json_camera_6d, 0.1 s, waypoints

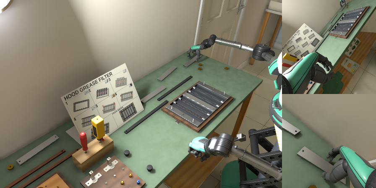R 404 -277 1904, -5 75 66, -75 -46 47, 48, tips 14 15 125, 24 78 125, 6 79 126, -10 40 66, -21 39 59. L 246 261 1021, -1 79 62, 41 57 -71, 8, tips 15 -35 124, 24 -58 125, 6 -59 125, -10 -40 66, -22 -39 59. Base. Camera 991, 1 -78 -62
{"right": {"position": [0.404, -0.277, 1.904], "rotation": [-0.660, 0.470, -0.586, -0.750, -0.463, 0.473], "gripper": 0.048, "thumb": [0.014, 0.015, 0.125], "index": [0.024, 0.078, 0.125], "middle": [0.006, 0.079, 0.126], "ring": [-0.010, 0.040, 0.066], "little": [-0.021, 0.039, 0.059]}, "left": {"position": [0.246, 0.261, 1.021], "rotation": [0.914, -0.241, 0.328, 0.406, 0.570, -0.714], "gripper": 0.008, "thumb": [0.015, -0.035, 0.124], "index": [0.024, -0.058, 0.125], "middle": [0.006, -0.059, 0.125], "ring": [-0.010, -0.040, 0.066], "little": [-0.022, -0.039, 0.059]}, "base": [0.000, 0.000, 0.000]}

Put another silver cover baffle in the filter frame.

{"right": {"position": [0.404, -0.270, 1.909], "rotation": [-0.650, 0.477, -0.591, -0.758, -0.450, 0.472], "gripper": 0.048, "thumb": [0.015, 0.015, 0.125], "index": [0.024, 0.079, 0.125], "middle": [0.006, 0.079, 0.126], "ring": [-0.010, 0.040, 0.065], "little": [-0.022, 0.040, 0.058]}, "left": {"position": [0.246, 0.261, 1.021], "rotation": [0.914, -0.241, 0.328, 0.406, 0.570, -0.714], "gripper": 0.008, "thumb": [0.015, -0.035, 0.124], "index": [0.024, -0.058, 0.126], "middle": [0.006, -0.059, 0.125], "ring": [-0.010, -0.040, 0.066], "little": [-0.021, -0.039, 0.059]}, "base": [0.000, 0.000, 0.000]}
